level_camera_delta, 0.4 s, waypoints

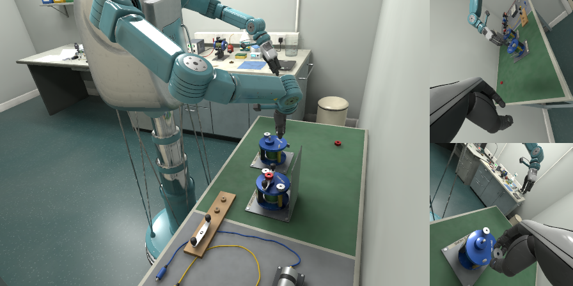R 180 510 844, 0 100 0, 21 0 98, 15, tips 16 29 124, 25 60 125, 6 58 125. L 238 446 1274, 33 94 8, -25 0 97, 11, tips 16 -28 124, 16 -65 125, 6 -43 74. Base. Camera 656, -5 53 84, 100 9 0

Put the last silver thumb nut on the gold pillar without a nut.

R499524501500500500486t501511497i498492497m500496498 L500500500t500500500i500501500m500500499 B500500500
